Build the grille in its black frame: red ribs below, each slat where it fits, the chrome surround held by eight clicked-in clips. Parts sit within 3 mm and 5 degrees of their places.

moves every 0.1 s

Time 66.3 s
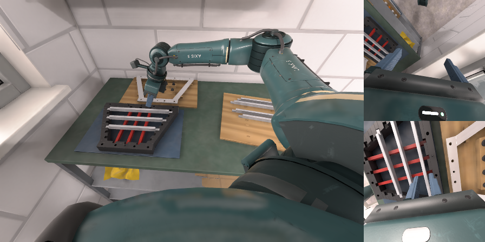C547 R468597364466594503510501599024e558535343 L405542274500600500418500443110e383499203 E465547

R557502495500502500500
R557502495500502499500
R557502495500502499500
R557501494500502500500
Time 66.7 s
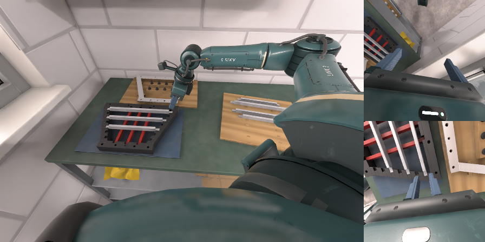C547 R492598362466594505513500599024e581536335 L405542274500600500418500443110e383499203 E465547

R557502494500502500500
R557502495499502499500
R557502495499502499500
R557501494
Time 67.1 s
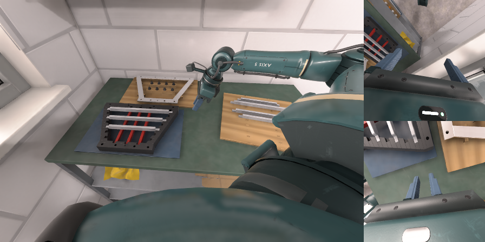C547 R517598360467594505516500599024e600537321 L405542274500600500418500443110e383499203 E465547

R557501494500502500500
R557501495500502500500
R557502495500502500500e525505458 Le500500500
R556502494500502500500e521507458
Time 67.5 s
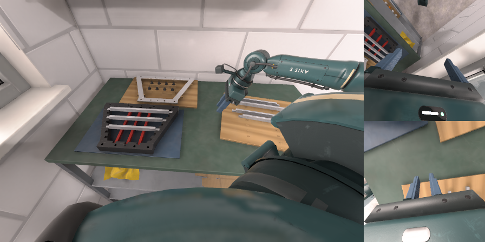C547 R541598358466594507519500598024e613538302 L405542274500600500418500443110e383499203 E465547

R556501494500502500500
R557501494499502499500
R557501495499502499500
R556502495500502500500e507504470
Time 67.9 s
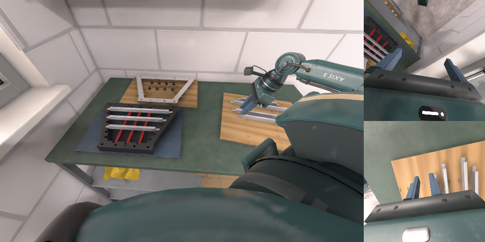C547 R562599356467594507522500598024e619539286 L405542274500600500418500443110e383499203 E465547

R554502494500502500500e506504471
R545501495e504503478
R533500497500501499500
R517500499
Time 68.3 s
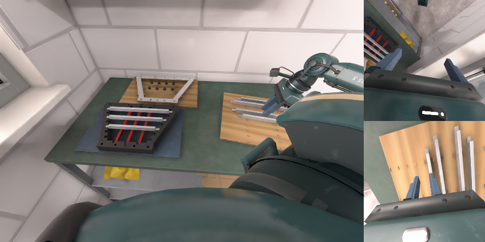C547 R584599354467594509524500597024e621540277 L405541274500600500418500443110e383499203 E465547

hold
hold
hold
R502513508500500500493
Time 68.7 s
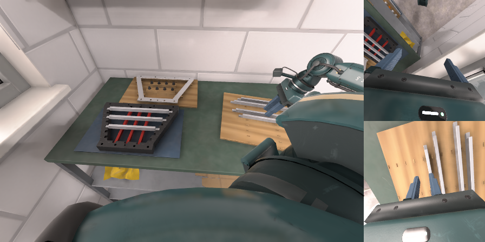C547 R586599354467594509524499597024e621540276 L405541274500600500418500443110e383499203 E465547

R504526514
R503530512
R501526505
R500516501
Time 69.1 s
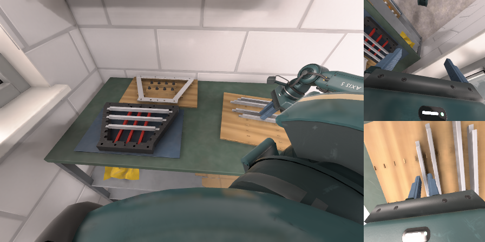C547 R587609358467594508524500597017e620541282 L405541274500600500418500443110e383499203 E465547

hold
hold
hold
R500500499500500500483
Re500504498
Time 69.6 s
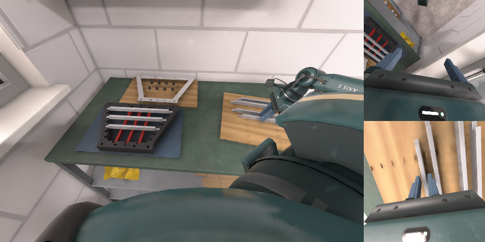C547 R587611358467594509524500597016e620541282 L405541274500600500418500443110e383499203 E465547

R500500500
hold
hold
hold
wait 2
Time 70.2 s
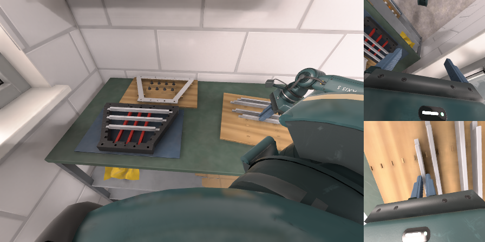C547 R587612358467594509524500597009e620542282 L405542274500600500418500443110e383499203 E465547

R500483500
R497467499
R485463496
R471468494500499500500e500499500
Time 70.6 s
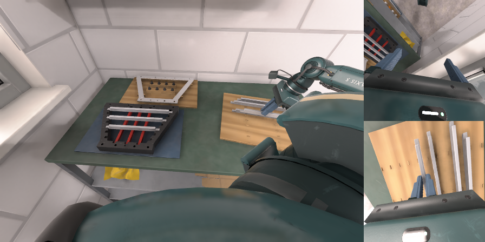C547 R586603358467594509524499597009e621540280 L405542274500600500418500443110e383499203 E465547

R458481492500498500500e499500505
R450493490e498498510
R447500488499498500500e497497515
R447500488500498501500e496498517
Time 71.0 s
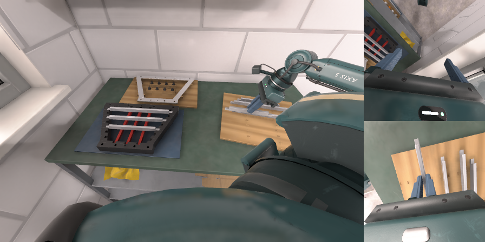C547 R564596353467594508522500598009e620540284 L405542274500600500418500443110e383499203 E465547

R447500489500498501500e494499522
R447500489500498500500e492498527
R447500489500498500500e489498531
R447500488500498500500e486498534
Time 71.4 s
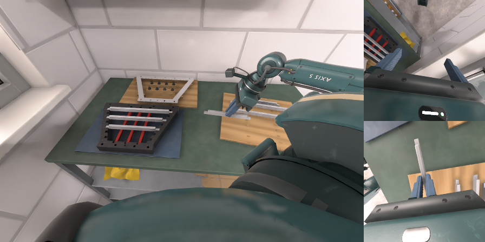C547 R542596348467594507519500598009e616539295 L405542274500600500418500443110e383499203 E465547

R448499489500498501500
R447499489500498501500
R447500489500498501500
R447500488500498500500
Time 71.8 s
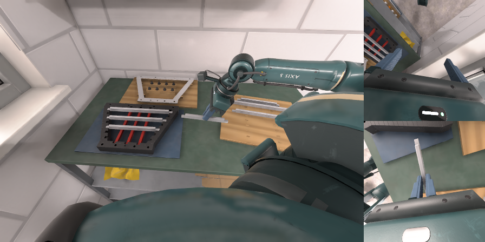C547 R519597343467594505516500599009e607538312 L405542274500600500418500443110e383499203 E465547

R447500489500498500500
R446499489500498500500
R447499489500498501500
R447499488500498501500
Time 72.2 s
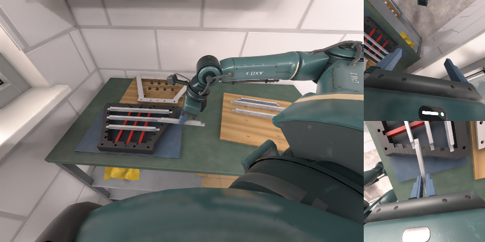C547 R497597338467594504513500599009e589537330 L405542274500600500418500443110e383499203 E465547

R447500488e449496530 Le500501500
R447500488500498500500e447495526
R447499488e446496521
R448499488500498501500e447500516
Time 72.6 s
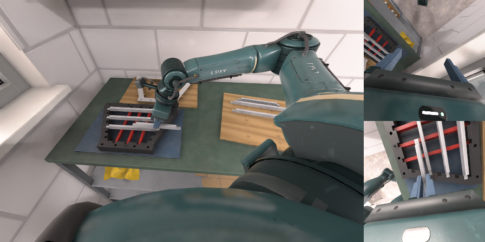C547 R474596332467594503510501599009e566535341 L405542274500600500418500443110e383499203 E465547

R448499488500498501500e446500511 Le500497500
R449502489499498501500e448501507
R458511491500498500500e456506504
R469518493e466508500
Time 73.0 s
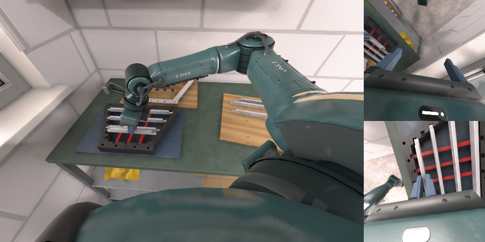C547 R453599328467594501507501600009e544537344 L405542274500600500418500443110e383499203 E465547

R485514497
R495504500
hold
hold
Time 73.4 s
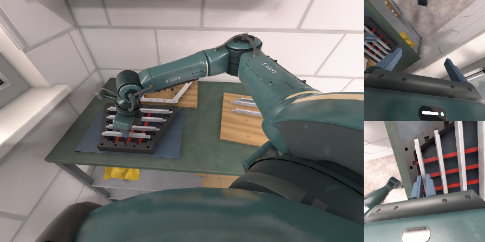C547 R449602327467594502507501600009e539538344 L405542274500600500418500443110e383499203 E465547

R502503499
R502507499
R502509499
R501509500
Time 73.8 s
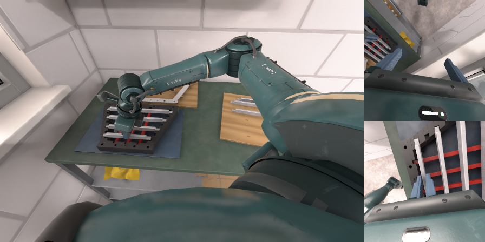C547 R450604327467594502507501600009e540539344 L405542274500600500418500443110e383499203 E465547

R501509500
R500509500
hold
hold
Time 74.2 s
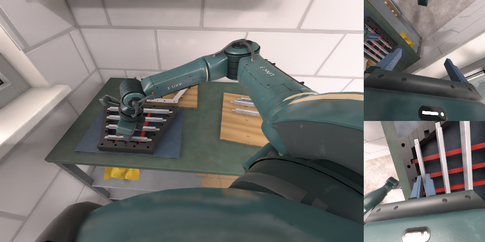C547 R450607327466594502507501600009e540541344 L405542274500600500418500443110e383499203 E465547

R500501500
hold
R500501500500500500510
R500501500500500500507
hold
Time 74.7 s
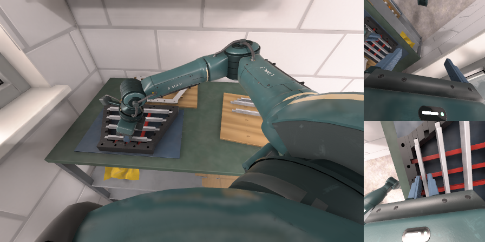C547 R450607327466594502507501600017e540541344 L405542274500600500418500443110e383499203 E465547

hold
hold
hold
R504484501
R511469503500500500508
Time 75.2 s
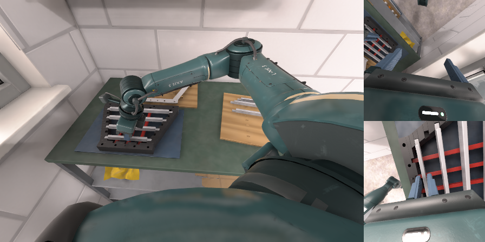C547 R451603327466594502507501600016e541540344 L405542274500600500418500443110e383499203 E465547

R528472507500501500500
R545486511500502500500
R554496514500502500500
R555500514500502500500e559499488
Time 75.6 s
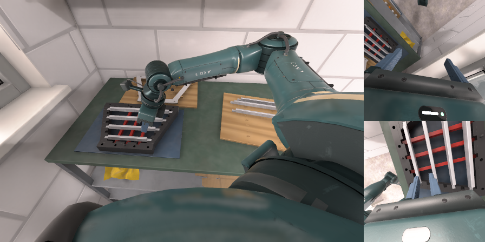C547 R470597332466594503510501600024e559536343 L405542274500600500418500443110e383499203 E465547

R555502514500502500500e558498483 Le501498500
R556502514500502499500
R557501514500502499500
R556501513500502500500
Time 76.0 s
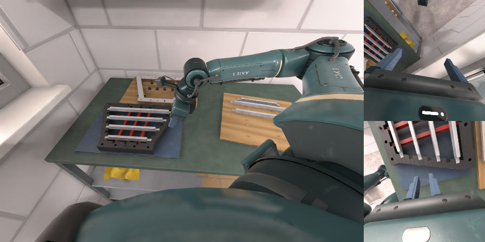C547 R494598338466594504513500599024e584537333 L405542274500600500418500443110e383499202 E465547

R556502513500502500500
R556502514500502499500
R556501514500502499500
R555501514
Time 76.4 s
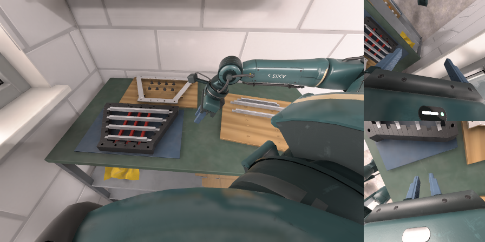C547 R514598343466594505515500599024e604538316 L405542274500600500418500443110e383499203 E465547

R555501513500502500500
R556502513e524503459
R556502514500502499500e519505461
R556501514500502499500e515505466
